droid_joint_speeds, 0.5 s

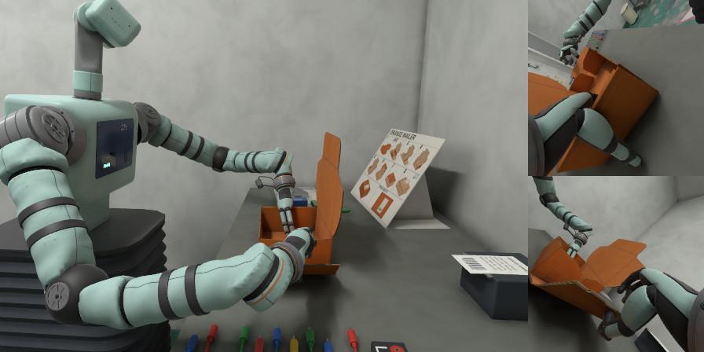R joints 33 30 7 78 125 -83 -46, 570 -219 75, 31 63 -71, 31 64 71, 22, tips 15 16 91, 13 64 91, 5 37 62. L joints 53 44 -42 91 99 -75 -27, 535 115 14, 21 3 -98, -6 100 2, 80, tips 13 6 105, 18 -87 103, 3 -85 105. Torso joints 237. Base. Camera 540 -849 368, -8 98 -20, 100 8 0

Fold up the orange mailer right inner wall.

[0.20, 0.20, -0.35, 0.30, -0.46, 0.02, 0.69, 0.73, -0.002, -0.001, -0.002, 0.000, 0.000, 0.000, 0.000, 0.000, 0.000, 0.00, 0.00, 0.00, -0.01, 0.00, 0.00, -0.01, 0.02, 0.000, 0.000, 0.000, -0.001, 0.006, 0.005, 0.000, 0.000, 0.000, 0.001, 0.000, 0.000, 0.000]
